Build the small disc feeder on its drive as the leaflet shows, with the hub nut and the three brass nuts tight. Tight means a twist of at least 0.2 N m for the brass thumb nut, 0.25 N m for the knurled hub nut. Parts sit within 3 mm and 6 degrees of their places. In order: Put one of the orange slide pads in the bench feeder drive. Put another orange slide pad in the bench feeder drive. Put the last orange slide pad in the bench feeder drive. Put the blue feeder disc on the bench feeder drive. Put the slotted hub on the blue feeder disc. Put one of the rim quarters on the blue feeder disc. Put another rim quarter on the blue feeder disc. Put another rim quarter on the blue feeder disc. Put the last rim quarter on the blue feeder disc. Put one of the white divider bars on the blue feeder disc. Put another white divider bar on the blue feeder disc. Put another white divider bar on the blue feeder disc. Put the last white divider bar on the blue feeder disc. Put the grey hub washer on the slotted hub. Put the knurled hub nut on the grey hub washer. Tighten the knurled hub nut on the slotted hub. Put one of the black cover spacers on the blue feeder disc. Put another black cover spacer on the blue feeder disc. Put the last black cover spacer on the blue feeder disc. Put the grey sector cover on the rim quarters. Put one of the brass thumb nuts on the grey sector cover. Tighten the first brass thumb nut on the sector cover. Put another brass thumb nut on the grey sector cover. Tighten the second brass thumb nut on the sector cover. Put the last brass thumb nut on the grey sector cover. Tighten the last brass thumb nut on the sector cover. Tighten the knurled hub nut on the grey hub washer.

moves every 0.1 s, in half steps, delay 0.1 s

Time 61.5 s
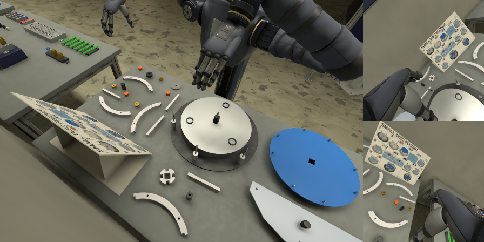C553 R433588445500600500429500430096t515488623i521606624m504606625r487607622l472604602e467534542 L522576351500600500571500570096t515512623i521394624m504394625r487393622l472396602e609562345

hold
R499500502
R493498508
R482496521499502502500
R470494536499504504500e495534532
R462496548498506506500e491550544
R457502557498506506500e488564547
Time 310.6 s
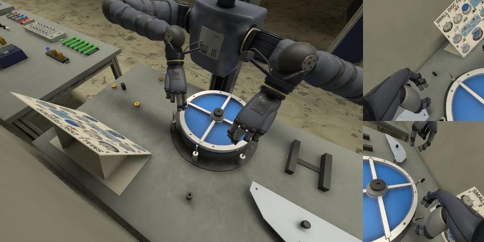C553 R506617359500600500512500401051t515514624i524580625m507580625r490540566l478539559e436566431 L549601314500600500566500575024t515473625i524434626m506434625r490460566l478461560e640580343

B500500551
B500500544
B500500537
R497500501 L497500501 B500500529
B500500521
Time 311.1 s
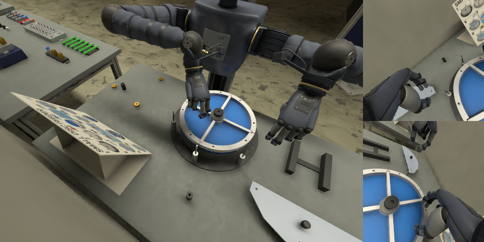C553 R522617352500600500528500404051t515514624i524580625m507580625r490540566l478539559e441566413 L572601315500600500553500585024t515473625i524434626m506434625r490460566l478461560e657580358

B500500512
R497500501 L496498501
hold
hold
L500500500
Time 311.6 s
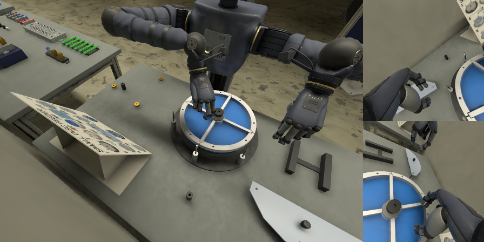C553 R523617352500600500530500404051t515514624i524580625m507580625r490540566l478539559e442566411 L574601315500600500551500586024t515473625i524434626m506434625r490460566l478461560e659580360

hold
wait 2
L478490490500504500500
L454482480500508500500
L429486467500512500500
L415496460500514500500t500503500i500496500m500497500
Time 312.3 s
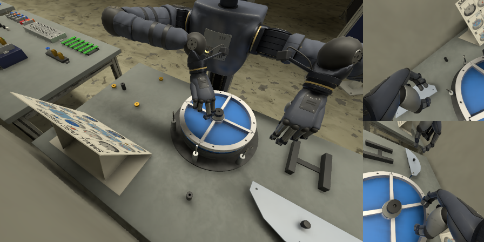C553 R523617352500600500529500404051t515514624i524580625m507580625r490540566l478539559e442566411 L567598312500600500555500584024t515473625i524434626m506434625r490460566l478461560e652575353

L409500458500514500500t500504500i500495500m500496500
L407500457497514501500
L407498457497514501500e424470457
L409500458499514502500
L409504458499514502500
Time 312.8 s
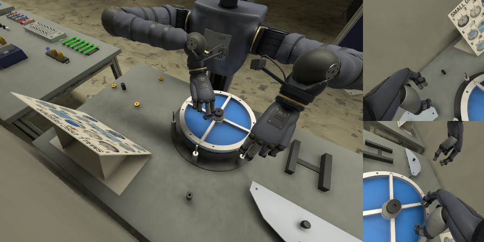C553 R523617352500600500529500404051t515514624i524580625m507580625r490540566l478539559e442566411 L543598300501600501566499575032t515477625i524430626m506430625r490460566l478461560e632568339

L408512460498516499500
L415526460498516499500
L420542462499514502500
L431560467499514502500
L443576474497514501500e452526485
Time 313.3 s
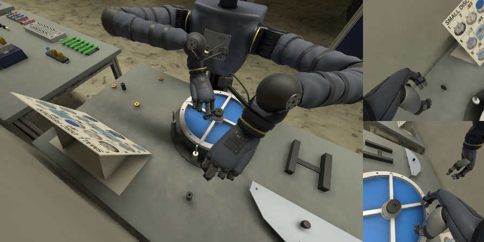C553 R523617352500600500529500404051t515514624i524580625m507580625r490540566l478539559e442566411 L519605290501600501576499565032t515477625i524429626m506430625r490460566l478461560e611570331

L459588479497514501500
L470594483499514502500
L479598488499514502500
L486596493497514501500
L492582497497512501500e494534498
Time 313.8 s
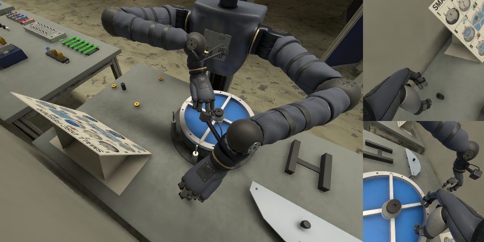C553 R523617352500600500529500404051t515514624i524580625m507580625r490540566l478539559e442566411 L510632285501600500584499553032t515477625i524429626m506430625r490460566l478461560e603582329

L498562499499508502500
L500538500500506500500
L500522500
L500510500
L500504500
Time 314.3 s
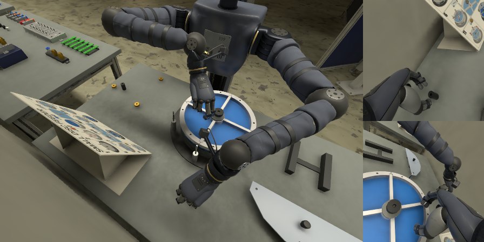C553 R523617352500600500529500404051t515514624i524580625m507580625r490540566l478539559e442566411 L509642285500600500587500549032t515477625i524429626m506430625r490460566l478461560e603586329

hold
L500500500
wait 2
L500512500
L499526502499500502500
L499534502
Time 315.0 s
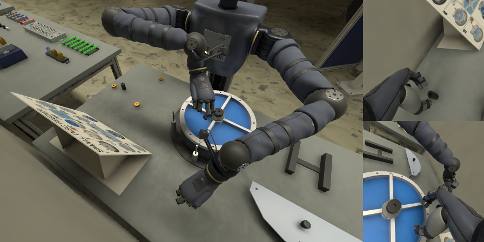C553 R523617352500600500529500404051t515514624i524580625m507580625r490540566l478539559e442566411 L509644285500600500587500549032t515477625i524429626m506430625r490460566l478461560e603588329

L500532500
L500526500
L500516500t500494500i500505500m500504500
L500508500500502500500t500488500i500513500m500512500
Lt500493499i499503499m500503499
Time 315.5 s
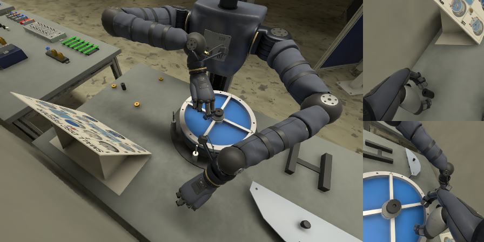C553 R523617352500600500529500404051t515514624i524580625m507580625r490540566l478539559e442566411 L509651284500600500587500549026t515474625i524432626m506432625r490460566l478461560e602591329

L500500500500500500500t500498500i499503500m500502500
L499500502500498500500t501496499i499505499m500503499
Lt501488497i499510498m500508498r500499498l501500498
L502500501500502500500t502480493i499512496m500510496r500500497
L502500501500502500500t503478492m500509496r500500497l501500497
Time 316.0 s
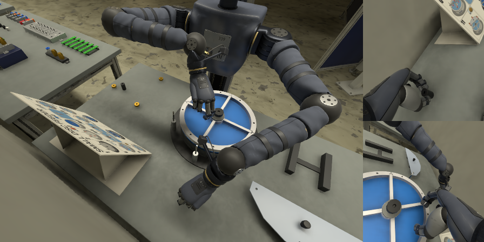C553 R523617352500600500529500404051t515514624i524580625m507580625r490540566l478539559e442566411 L509652285500600500587500549014t515468624i524439626m506439625r490459564l479461558e602591329

Li498511496r500500497
L500498500m499509496r500500497l501500498
Lr500500497l500500498
Ll500500498
Lr500499497l500500498
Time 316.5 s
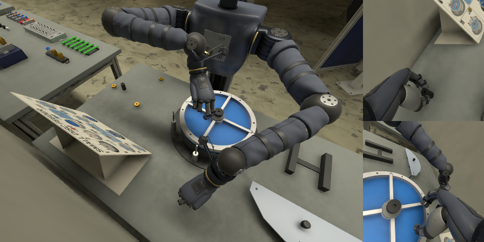C553 R523617352500600500529500404051t515514624i524580625m507580625r490540566l478539559e442566411 L509651285500600500587500549013t515467624i524439625m506439625r490460560l479461555e602591329

L500496500
L500472500r500499498l500499498
L499446502500502500500
L505422504500510500500e511464500
L511408506500516500500r499499499l500499499e516458503
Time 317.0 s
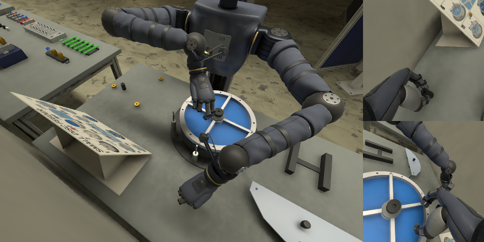C553 R523617352500600500529500404051t515514624i524580625m507580625r490540566l478539559e442566411 L509644285500600500588500547013t515467624i524439625m506439625r490459557l478460552e604586329

L519404511500516500500
L528410518501518498500
L542414525500518500500r500499499
L553428535500518500500
L566444542500518500500
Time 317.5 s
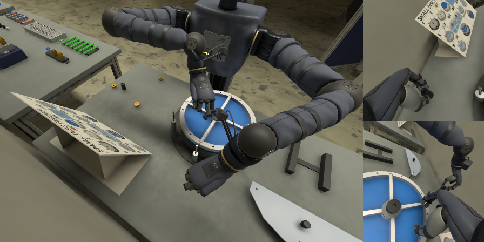C553 R523617352500600500529500404051t515514624i524580625m507580625r490540566l478539559e442567411 L517620290499600499595501533013t515467624i524439625m506439625r490458556l478459551e614578331

L575462545503518499500e571490521
L580478549503518499500e581496528
L583490552502518501500e582506533
L585498553502518501500e582510539
L584500550501516498500
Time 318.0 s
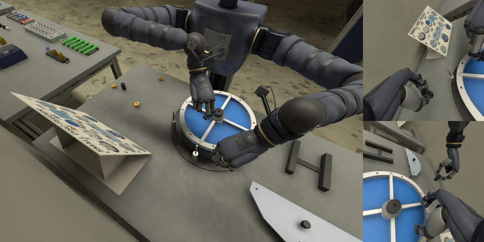C553 R523617352500600500529500404051t515514624i524580625m507580625r490540566l478539559e442566411 L538612303499600499599501516013t515467624i524439625m506439625r490457556l478459551e635578339

L583504552501516498500
L582506552503518499500
L567512540503516499500
L547520529503510499500
L524522515503506499500
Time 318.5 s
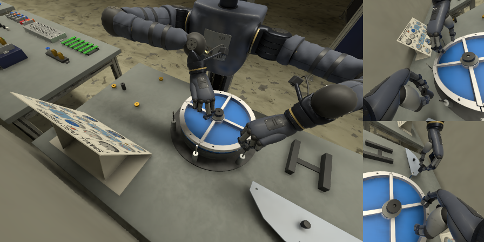C553 R523617352500600500529500404051t515514624i524580625m507580625r490540566l478539559e442566411 L559614316499600500600501501013t515467624i524439625m506439625r490457556l478459551e651582351

L509518505
L502512501
hold
hold
L500500500
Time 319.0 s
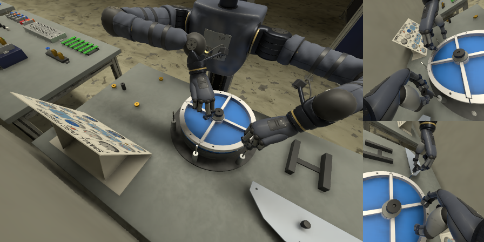C553 R523617352500600500529500404051t515514624i524580625m507580625r490540566l478539559e442566411 L560617317500600501600500500013t515467624i524439625m506439625r490457556l478459551e652583352

hold
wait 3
L500504500503500503500
L500508500
L500510500501500503500
L499510502
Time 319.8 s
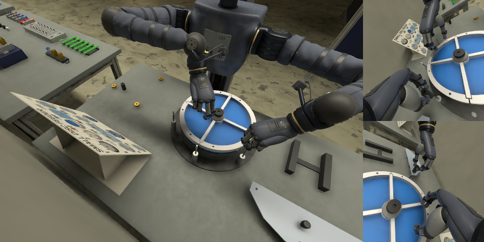C553 R523617352500600500529500404051t515514624i524580625m507580625r490540566l478539559e442566411 L560618317498600502600502500013t515467624i524439625m506439625r490457556l478459551e652583352

L499508502
L500506500
L500508500
L500510500
L499510502t504480493i498512496r500499500
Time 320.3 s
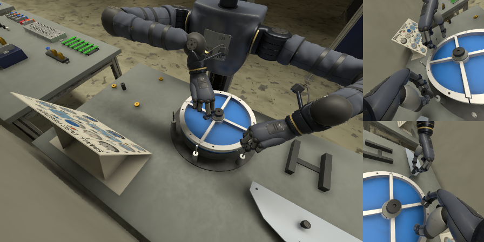C553 R523617352500600500529500404051t515514624i524580625m507580625r490540566l478539559e442566411 L560621317498600502600502500013t515467624i524439625m506439625r490457556l478459551e652584352

L499510502
L500510500
L500510500
L500512500
L500512500
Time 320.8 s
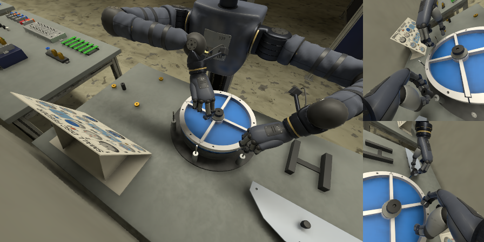C553 R523617352500600500529500404051t515514624i524580625m507580625r490540566l478539559e442566411 L560624317498600502600502500013t515467624i524439625m506439625r490457556l478459551e653584353

L500510500
L500510500
L499510502
L499512502
L500512500
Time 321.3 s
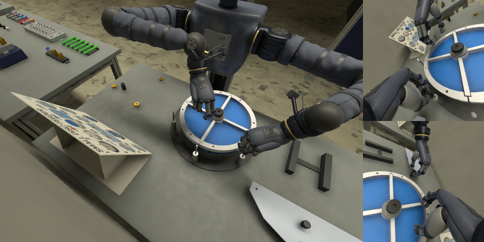C553 R523617352500600500529500404051t515514624i524580625m507580625r490540566l478539559e442566411 L560627317498600502600502500013t515467624i524439625m506439625r490457556l478459551e653585353

L500510500
L500510500
L500510500
L500510500
L500510500i497513495m500508497
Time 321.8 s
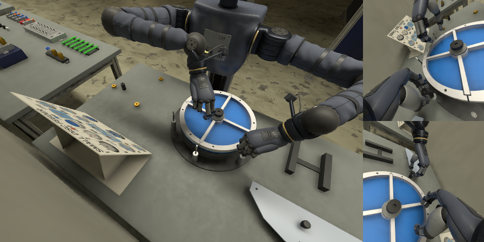C553 R523617352500600500529500404051t515514624i524580625m507580625r490540566l478539559e442566411 L560630317498600502600502500013t515467624i524439625m506439625r490457556l478459551e653585353

L499510502
L499510502
L500510500
L500512500
L500512500
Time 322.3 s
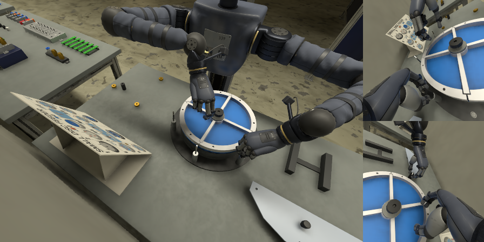C553 R523617352500600500529500404051t515514624i524580625m507580625r490540566l478539559e442566411 L560633317498600502600502500013t515467624i524439625m506439625r490457556l478459551e653586353

L500510500
hold
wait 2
Lt501489497i499507498m500504499
L500500500500502500500t501500500i500501500m500501500
Lt500501500i500498500m500499500
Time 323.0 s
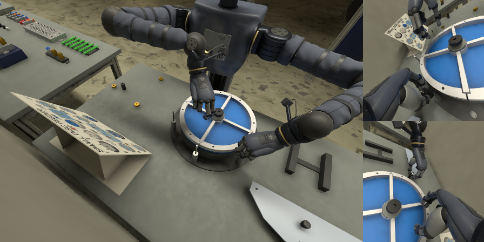C553 R523617352500600500529500404051t515514624i524580625m507580625r490540566l478539559e442566411 L560634317498600502600502500014t515468624i524439626m506439625r490457556l478459551e653586353

L500502500500500500500t500502500i500497500m500497500
Lt500503500i500496500m500496500
L499500502t500506500i500494500m500494500r500501502l500501501
Lt500505500m500496500r500504504l500501504
Lr500501505l500501503
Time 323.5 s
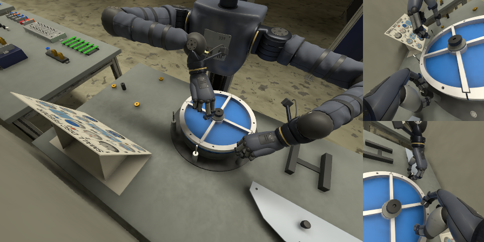C553 R523617352500600500529500404051t515514624i524580625m507580625r490540566l478539559e442566411 L560634317498600502600502499026t515474624i524433626m506433625r490458557l478459552e653586353

R497498503t500504501i500496501m500495500 L500496500r500501503l501501505
R480490516500492500500t500505501i500495501 L500474500r500500502l501501504
R459482532500484500500t500505500i500495500m500495500 L500450500i499500500r500500502l501501504
R434486549500478500500t500505500i500494500m500495500 L499428502r500500502
R419496563500476500500t500505500i500495500 L501416503499500497500r500500502
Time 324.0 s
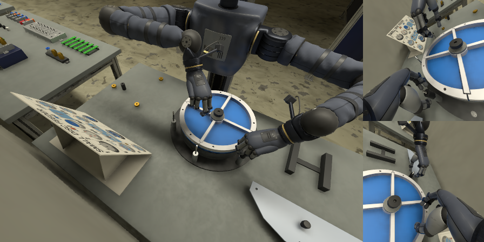C553 R517615356500600500537500407041t515519625i524575625m507574625r490540566l478539559e434567420 L560627317498600502600502499029t515475624i524431626m506432625r490459562l479461559e653585353

R413500567501474498500t500503499i500498499m500498499e432522605 L506410500r500500502e493478495
R414500565502472501500t500511498i499494499m499494499r500500498l501500498 L511412500r500500502e495478496
R416500566502472501500t500501500i500499500m500499500r499500500l501500500 L526418498499500497500r500500502e501482503
R416500566500472500500r500500501l500500501 L539430497
R414500565500472500500r500500501 L546458495
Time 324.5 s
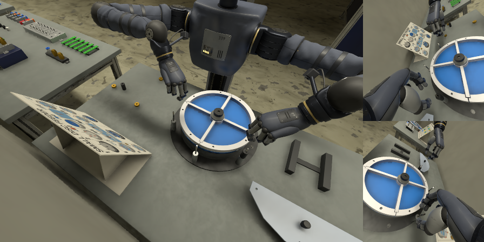C553 R493614374500600500559500419028t515526624i524569625m506569625r490540565l479539559e418575449 L564604316499600500600501499029t515475624i523431626m506432625r490460565l479461559e653580353

R414500565502472501500 L546486495
R414500563503474499500 L535500495
R414500563503474499500 L522502497
R414500565502472501500 L509500499498502499500
R412500565502472501500e508508579
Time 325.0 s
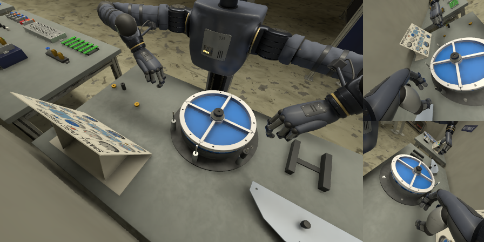C553 R470614391500600499577499436032t515523625i524570625m507570625r490540566l478539560e415582477 L573601315499600500600501499029t515475624i523431626m506432625r490460566l479461559e656581356

R412500565502472501500 L500500500
R414500565502472501500
R414502565502472501500
R412502565502472501500
R412510565504472501500
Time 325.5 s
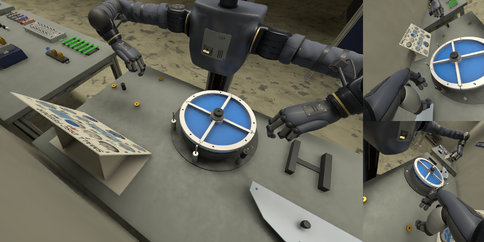C553 R447615409500600499591499458032t515523625i524570625m507570625r490540566l478539560e419584494 L573601315499600500600501499029t515475624i523431626m506432625r490460566l479461559e656581356

R415520562504472501500
R423538558502472501500
R428556553502474501500
R443576542502474501500
R458588530502474501500
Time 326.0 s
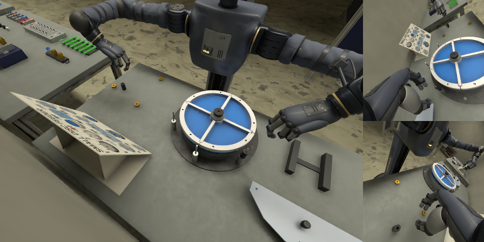C553 R424627425500600499599500484032t515523625i524570625m507570625r490540566l478539560e421586500 L573601315499600500600501499029t515475624i523431626m506432625r490460566l479461559e656581356

R475582517502476501500
R489564507502482501500
R497542501502490501500
R499524502499494502500
R500510500
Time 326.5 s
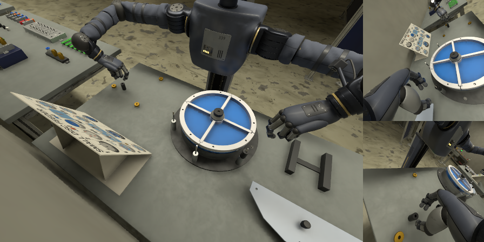C553 R421642427500600500600500498032t515523625i524570625m507570625r490540566l478539560e420588497 L573601315500600500600500499029t515475624i523431626m506432625r490460566l479461559e656581356

R500504500
hold
hold
hold
R500512500
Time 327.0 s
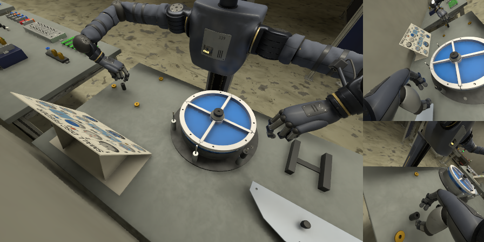C553 R421643427500600500600500499032t515523625i524570625m507570625r490540566l478539560e420588497 L573601315500600500600500499029t515475624i523431626m506432625r490460566l479461559e656581356

R500524500
R500532500502500501500
R501532498
R501526498
R500518500t500505500i500496500m500496500
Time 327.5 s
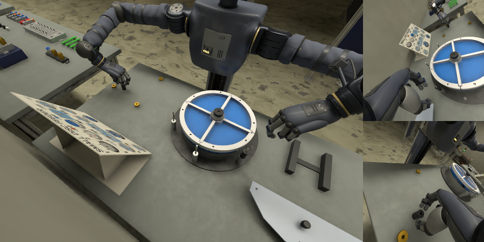C553 R421651427500600501600500499031t515524625i524570625m507570625r490540566l478539560e420589496 L573601315500600500600500499029t515475624i523431626m506432625r490460566l479461559e656581356

Rt500512500i500488500m500488500
Rt500503500i500499500m500499500
Rt500510498i499496499m499496499r500500498l501500499
R500500500500498500500t501517494i499494497m499493496r500500497l501500497
R500500500500500500500t502522492i498489497m499489496r500500497
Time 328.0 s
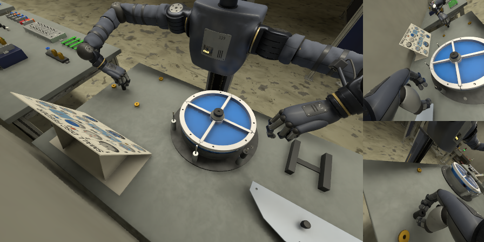C553 R421651427500600500600500500015t516534624i524563625m506563625r490540565l479539558e420590496 L573601315500600500600500499029t515475624i523431626m506432625r490460566l479461559e656581356

Rt502519493i499489497m500490496r500500497l501500497
Rr500500497
Rt501517494r500500497l500500498
Rt501518494i498490497r500500497l500500498
Rl500500498
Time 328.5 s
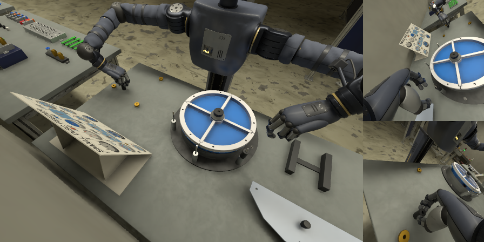C553 R421651427500600500600500499013t516534624i524562625m506563625r490540560l479539554e420590496 L573601315500600500600500499029t515475624i523431626m506432625r490460566l479461559e656581356

Rr500501497l500501498
hold
R500494500
R502470501500502500500r500501499l500501499
R502444501500506500500
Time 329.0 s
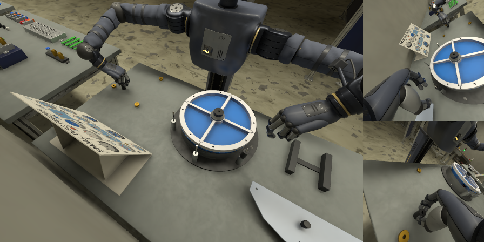C553 R421649427500600501600500498013t516534624i524562625m506563625r490541557l478541552e420589496 L573601315500600500600500499029t515475624i523431626m506432625r490460566l479461559e656581356

R506418496500516500500
R510404491500528500500r499501499l500501499
R519402483500532500500
R528406474500532500500
R542416459500532500500e496486492 Le499500502
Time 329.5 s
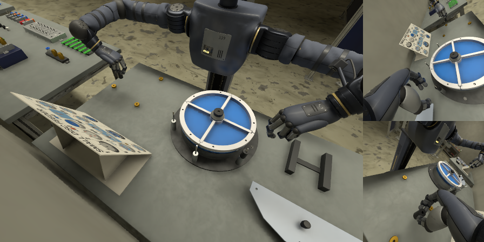C553 R425624423499600500597501475013t516534624i524562625m506563625r490542556l478542551e421586500 L573601315500600500600500499029t515475624i523431626m506432625r490460566l479461559e656581356

R553430446500532500500e494488481
R562450437501532498500e492492474
R570468433501532498500e490494469
R573484430498532499500e489492464
R574494428498532499500e487494457
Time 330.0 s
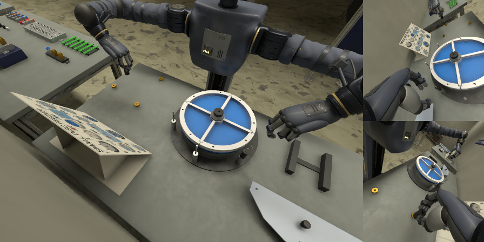C553 R442612407500600501585501448013t516534624i524562625m506562625r490542556l478542551e418583492 L573601315500600500600500499029t515475624i523431626m506432625r490460566l479461559e656581356

R574500428498532499500e488492449
R576502427498532499500
R576500427498532499500
R574502426500532500500
R574502426500532500500
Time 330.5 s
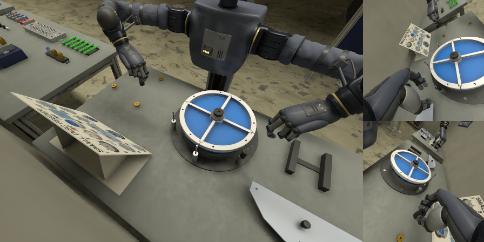C553 R463612388500600501566501425013t516534624i524562625m506562625r490542556l478542551e415580475 L573601315500600500600500499029t515475624i523431626m506432625r490460566l479461559e656581356

R576502427498532499500e502474410
R576500427497534501500
R574500426497534501500
R574502426498532499500
R571506429498530499500
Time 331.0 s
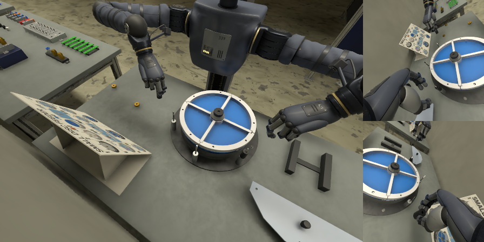C553 R483612368501600501541501409013t516534624i524562625m506562625r490542556l478542551e418573448 L573601315500600500600500499029t515475624i523431626m506432625r490460566l479461559e656581356

R558514442499526502500
R542518458499520502500e527488435
R521520477498514499500e516494467
R507518492
R500512500
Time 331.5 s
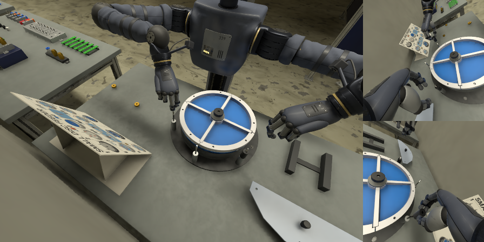C553 R493616359501600501526500403013t516534624i524562625m506562625r490542556l478542551e424571434 L573601315500600500600500499029t515475624i523431626m506432625r490460566l479461559e656581356

hold
hold
R500500500
hold
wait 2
R500502500
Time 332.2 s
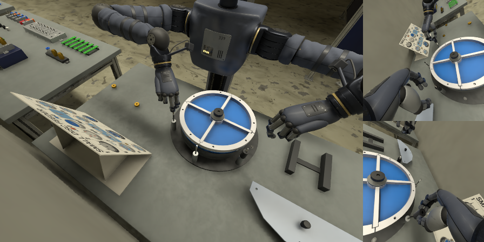C553 R493617359501600500526500403013t516534624i524562625m506562625r490542556l478542551e424571434 L573601315500600500600500499029t515475624i523431626m506432625r490460566l479461559e656581356

R500504500498500495500
R500506500496500494500
R500510500
R502510501
R502508501
